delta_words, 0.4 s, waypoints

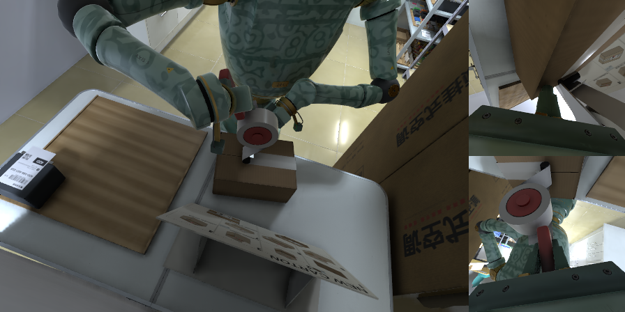R 55 411 431, 34 64 68, -90 42 5, 22. L 134 605 493, -69 53 -49, 2 -67 -74, 0. Base. Camera 723, 10 82 56, 99 -12 0

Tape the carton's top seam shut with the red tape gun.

R left 113 down 21 away 7 tipnear 1 tipright 11 close 21 L down 7 tipaway 1 tipright 1 B500500500
